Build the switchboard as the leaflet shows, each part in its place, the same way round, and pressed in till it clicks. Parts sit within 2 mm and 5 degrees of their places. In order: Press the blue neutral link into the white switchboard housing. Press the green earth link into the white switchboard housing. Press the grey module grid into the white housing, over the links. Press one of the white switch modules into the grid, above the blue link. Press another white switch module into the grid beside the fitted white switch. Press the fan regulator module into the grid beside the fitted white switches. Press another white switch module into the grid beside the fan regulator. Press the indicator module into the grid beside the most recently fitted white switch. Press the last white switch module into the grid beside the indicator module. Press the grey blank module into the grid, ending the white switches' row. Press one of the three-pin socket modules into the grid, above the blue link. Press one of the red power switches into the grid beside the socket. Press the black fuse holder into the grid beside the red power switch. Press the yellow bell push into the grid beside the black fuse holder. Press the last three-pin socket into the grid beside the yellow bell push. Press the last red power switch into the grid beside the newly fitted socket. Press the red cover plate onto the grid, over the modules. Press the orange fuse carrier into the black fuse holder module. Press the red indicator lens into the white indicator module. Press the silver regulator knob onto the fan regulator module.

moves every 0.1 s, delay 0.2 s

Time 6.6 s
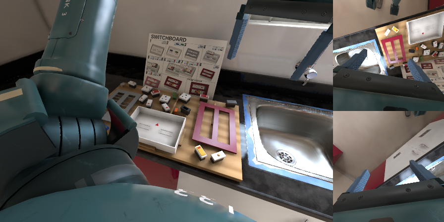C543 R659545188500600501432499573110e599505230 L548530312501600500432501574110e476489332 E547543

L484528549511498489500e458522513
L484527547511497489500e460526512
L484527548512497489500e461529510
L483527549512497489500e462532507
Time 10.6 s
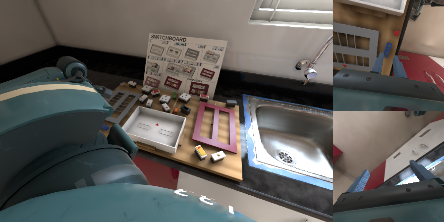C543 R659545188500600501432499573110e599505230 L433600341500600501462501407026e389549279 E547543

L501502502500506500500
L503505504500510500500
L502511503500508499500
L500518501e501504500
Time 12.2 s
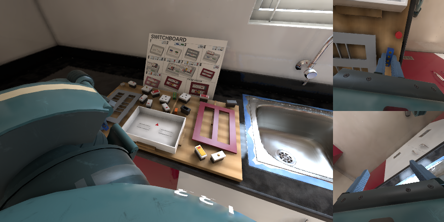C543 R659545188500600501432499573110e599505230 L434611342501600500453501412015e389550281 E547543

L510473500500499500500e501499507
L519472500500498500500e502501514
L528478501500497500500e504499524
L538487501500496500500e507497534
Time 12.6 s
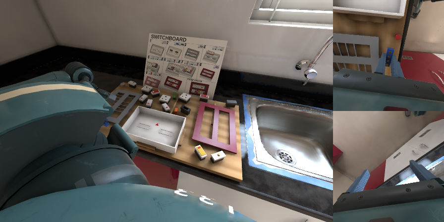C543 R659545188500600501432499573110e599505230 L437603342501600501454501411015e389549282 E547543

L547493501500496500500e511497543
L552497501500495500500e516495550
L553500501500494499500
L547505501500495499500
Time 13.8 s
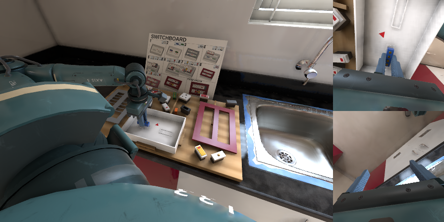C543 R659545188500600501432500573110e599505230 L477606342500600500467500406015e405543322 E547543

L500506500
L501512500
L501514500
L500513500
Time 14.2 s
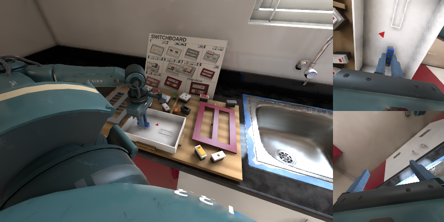C543 R659545188500600501432499573110e599505230 L477608342500600500466500406015e405542322 E547543

L500511500500500499500
hold
hold
hold
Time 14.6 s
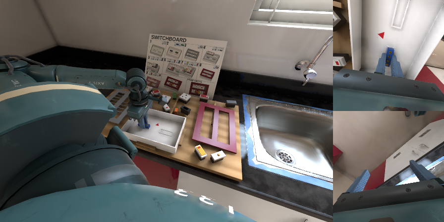C543 R659545188500600501432499574110e599505231 L478610343501600501466501406015e406542323 E547543

L500505500
L500501500500500500510
L500500500500500500508
hold
hold
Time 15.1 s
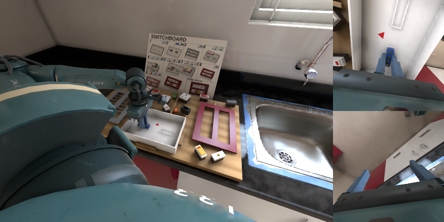C543 R659545188500600501432499573110e599505230 L477610343501600500466501406020e405542322 E547543

L500497500
L500483501
L501469502e498504497
L505467506500499500500e502505503
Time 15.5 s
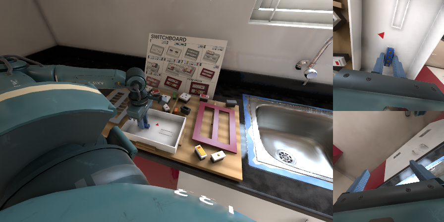C543 R659544188500600501432500573110e599504230 L477609342501600500466500406023e405542322 E547543

L508472512500498500531e510499511
L513480520500497500500
L518487527500497500500
L522495534500496500500
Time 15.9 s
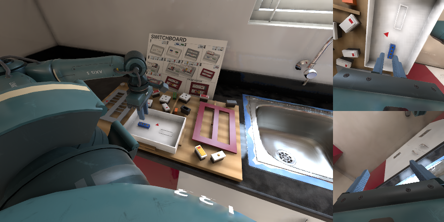C543 R659545188500600501432499573110e599505230 L479596345501600501468501405024e407543323 E547543

L526501540500495500500
L528504544500494500500
L530505545500494500500
L530506545501494500500
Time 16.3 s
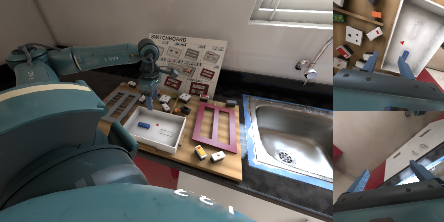C543 R659545188500600501432499573110e599505230 L489593360501600500474500404054e417539334 E547543

L530506546501494500500
L529506546501494500500e544494518
L528507544501495499500e544495515
L523510535501496499500e537499510
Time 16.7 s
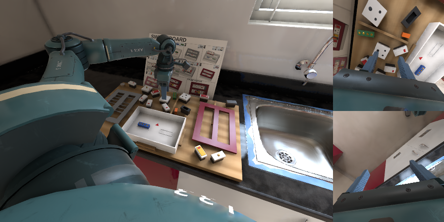C543 R659545188500600501432500573110e599505230 L502595380501600500483500401054e435536345 E547543

L515513524501497500500
L507509513
hold
hold
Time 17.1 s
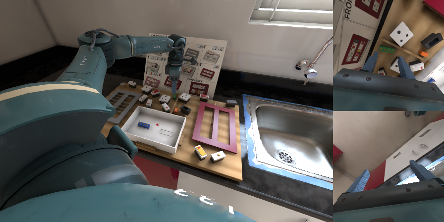C543 R659545188500600501432500573110e599505230 L513599395501600500490500401054e452535350 E547543

L500500500
L500502500
L500510499
L500519498
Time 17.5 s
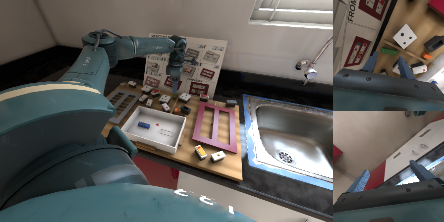C543 R659545188500600501432500573110e599505230 L513600396501600500490500401054e453536350 E547543

L500523499
L500521500
L500513500
L500505499500501500484
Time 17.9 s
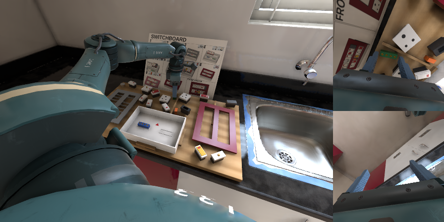C543 R659545188500600501432499573110e599505230 L513607395501600500490501401054e454538350 E547543

hold
L500500500
hold
L500498499500499500500
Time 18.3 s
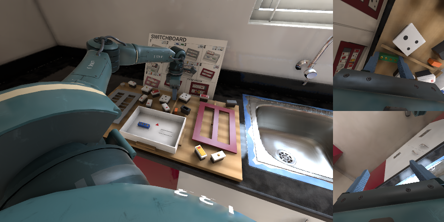C543 R659545188500600501432499573110e599505230 L513610395501600500489501401049e454539350 E547543

L499485494500496500500
L498473488500492500500
L495473477500485500500
L493481465499478500500
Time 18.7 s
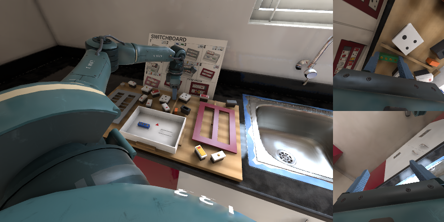C543 R659545188500600501432500573110e599505230 L513608394501600501492501400049e453538350 E547543

L491489454499472500500
L490494446499467500500
L489497443499464500500
L489498441499463500500
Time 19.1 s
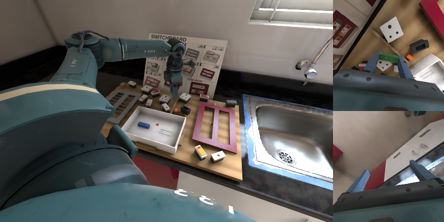C543 R659545188500600501432499573110e599505230 L510599380501600500523500403049e442536347 E547543

L489498441499464501500
L490499443499465501500
L491504450499468500500
L492510458499474500500
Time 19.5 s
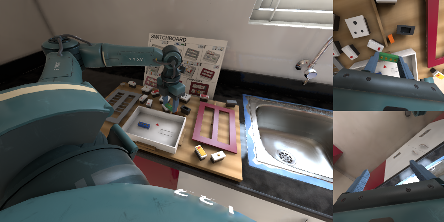C543 R659545188500600501432499573110e599505230 L505597354501600500571500429049e430537342 E547543

L494518470499482500500
L497523482500489500500e501501500
L499516492500495500500e502500501
Le501500500
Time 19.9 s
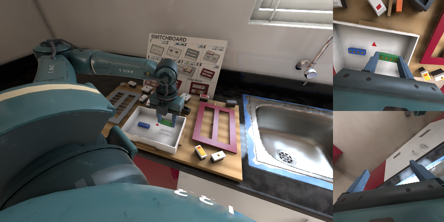C543 R659545188500600501432499573110e599505230 L502602336500600500592500462049e426539340 E547543

hold
hold
hold
L499506501501500499500
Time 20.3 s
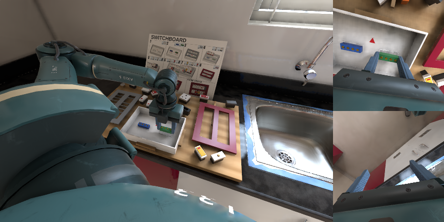C543 R659545188500600501432499573110e599505230 L501607334500600500594500466049e427539340 E547543

L499511502503500499500
L500513501502500499500
L500512500
L500511500
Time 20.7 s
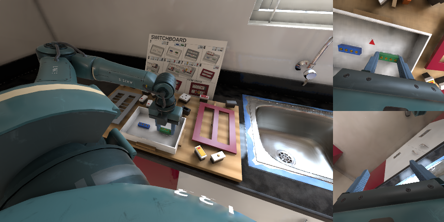C543 R659545188500600501432499573110e599505230 L501610334501600502594500466049e427540340 E547543

hold
hold
hold
L500504500
L500498500
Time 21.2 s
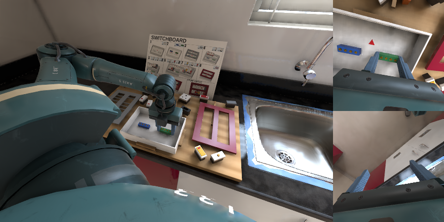C543 R659546188500600501432499573110e599505231 L501610335502600504594500466049e427540341 E547543

L500494499498500501500
L500492498497500501500
hold
hold
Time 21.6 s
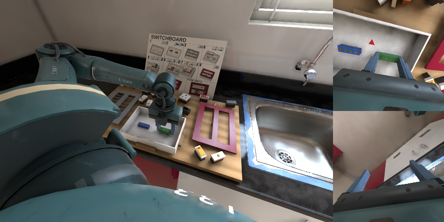C543 R659545188500600501432500573110e599505230 L501608334501600502594500466049e426540340 E547543

hold
hold
hold
L500505500
L500511500
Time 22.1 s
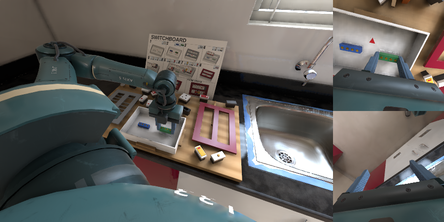C543 R659545188500600501432499573110e599505230 L501607334501600500594499466049e426540340 E547543

L500513500
L500512500
L500511500
hold
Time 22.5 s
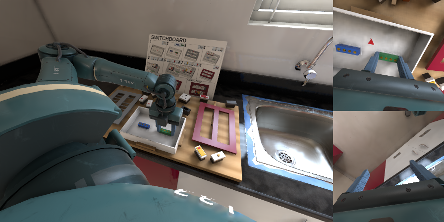C543 R659545188500600501432499573110e599505231 L501610334501600500594499466049e427540341 E547543

hold
hold
L500506500
L500501500500500500510
L500500500500500500508
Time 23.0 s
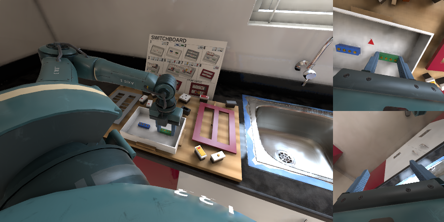C543 R659546188500600501432499573110e599505231 L501610334501600500594499466049e427540341 E547543

hold
hold
L500497500
L499483500500501500500
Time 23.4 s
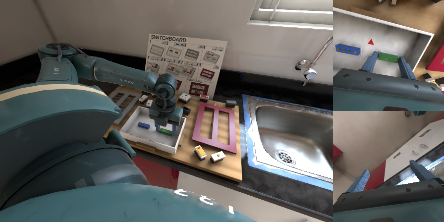C543 R659545188500600501432499573110e599505230 L501610334501600500594500466057e427540341 E547543

L498468502500502500500
L493466506500506500500
L487473510500511500500
L479481516500517500500
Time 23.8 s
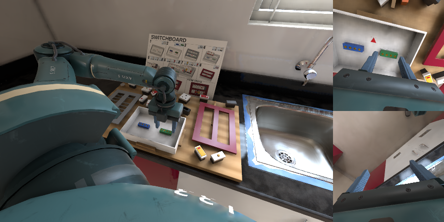C543 R659545188500600501432499573110e599505230 L501603334501600500594499465057e425539340 E547543

L472488521500523500500
L465495527500529500500e473510476
Re500503499 L460501531500533501500e474514475
L457504533500536501500e478513475
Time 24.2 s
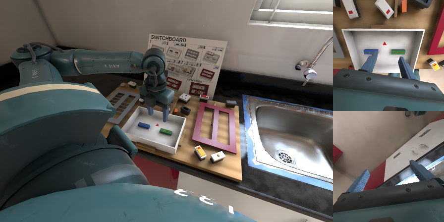C543 R659545188500600501432499573110e599505230 L492593341502600500582499442057e416539333 E547543

L456505534500538500500
L455507534500538500500
L455506534500538501500
L456505535501538501500
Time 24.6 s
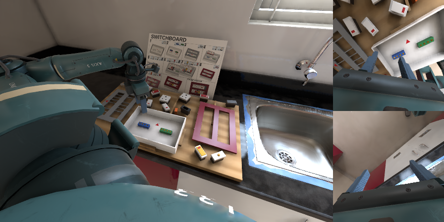C543 R659545188500600501432499573110e599505230 L473594356502600500541499409057e405544322 E547543

L458506534501536501500e495505492
L466510527501529500500
L476513519500521500500
L488509509500511501500
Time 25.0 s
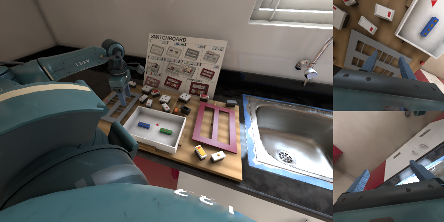C543 R659545188500600501432499573110e599505230 L454596371501600500486500401057e401545316 E547543

L497503503
hold
hold
L501511500
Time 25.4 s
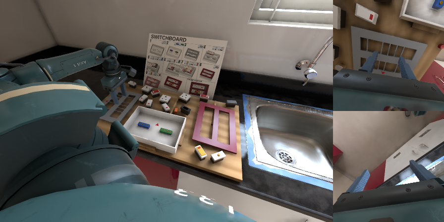C543 R659545188500600501432499573110e599505230 L447600376501600500467500406057e401545316 E547543

L501521499
L500524500
L500522500
L500514500
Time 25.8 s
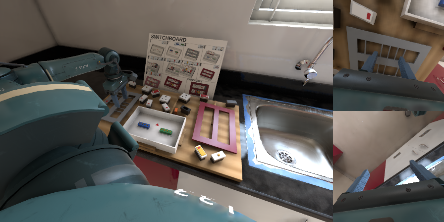C543 R659545188500600501432499573110e599505230 L447606376501600500467500406057e401545316 E547543

L500505500501500500479
hold
hold
hold
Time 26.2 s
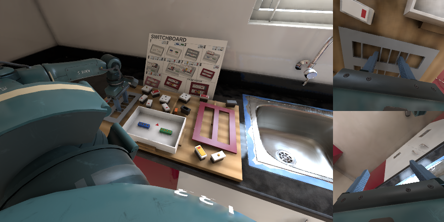C543 R659545188500600501432499573110e599505230 L447611376501600501467501406049e402545317 E547543

L500497500
L501483499500501500500
L503469497500503500500e498505496
L506467493500507500500
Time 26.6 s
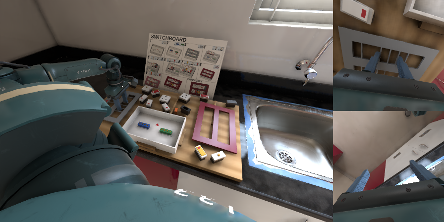C543 R659545188500600501432500573110e599505230 L447610376501600500467501406047e401545316 E547543

L510472489500512500500
L515481484499517500500
L519488480499521500500
L523494475500525500500
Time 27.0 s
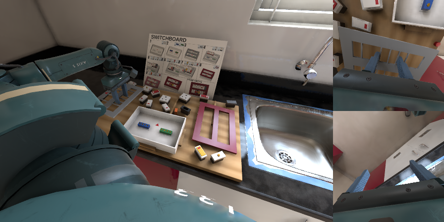C543 R659545188500600501432499573110e599505230 L451597372501600501453501412047e401546315 E547543

L525498472500528500500
L526500471500530500500e501501502
L527501471499531500500e504502506
L527501470499530500500
